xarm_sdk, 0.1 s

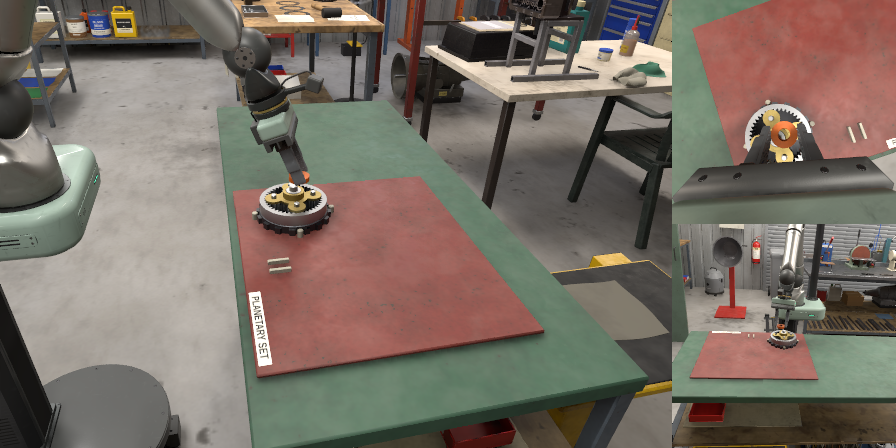R 540 -117 112, 36 -9 -93, -25 -97 0, 37. Camera 401 -926 525, 21 82 -54, 97 -23 4
arm.set_servo_cartesian([540.0, -117.0, 111.6, 179.9, -21.8, -14.2])
arm.set_gripper_position(284)

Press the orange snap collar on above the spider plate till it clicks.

arm.set_servo_cartesian([533.5, -100.1, 106.7, 179.8, -21.8, -13.5])
arm.set_gripper_position(0)
